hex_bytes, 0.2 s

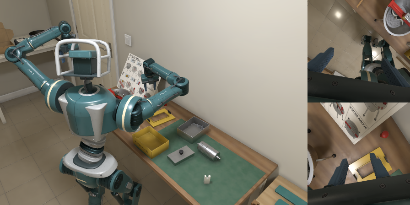R -25 834 1436, 2 97 23, 97 -7 24, 50. L -494 602 1351, -1 100 0, 93 0 -37, 110. Base. Camera 1020, 0 55 83, 100 0 0

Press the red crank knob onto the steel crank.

7C3A2891E7D08B79BB8AA800800800800800800000800800800
